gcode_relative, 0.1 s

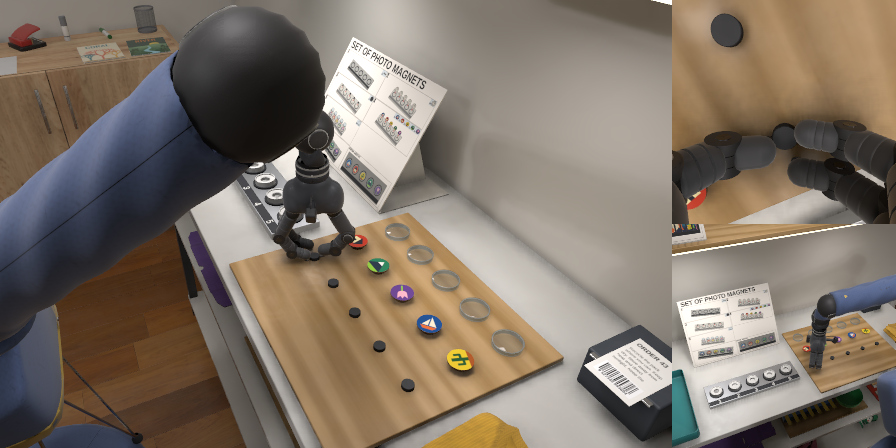R 665 -105 20, 1 1 -100, -86 51 0, 10, tips 0 -17 159, 15 17 161, -15 14 159. Base. Camera 338 -868 672, 36 74 -57, 90 -44 0

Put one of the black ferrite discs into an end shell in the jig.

G91 G1 X0.0 Y6.5 Z11.0 A0.0 B0.0 C0.0 S0.0
